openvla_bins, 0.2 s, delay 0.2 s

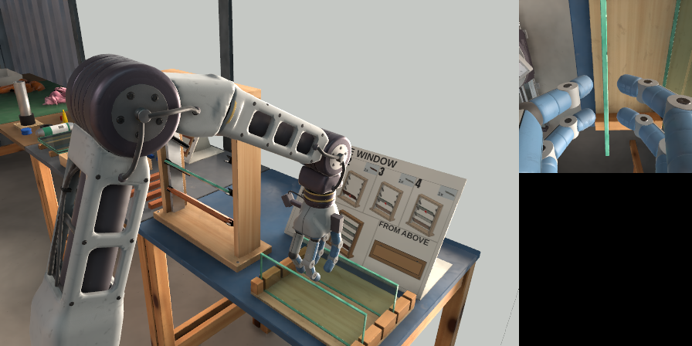R 112 189 866, 0 91 41, 70 -29 65, 22, tips 19 -19 147, 18 19 147, -18 19 147, -18 -19 146. Camera 676, 0 -91 -41

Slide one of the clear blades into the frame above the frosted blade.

128 144 136 128 128 128 44 128 128 128 128 128 128 128 128 128 128 128 128
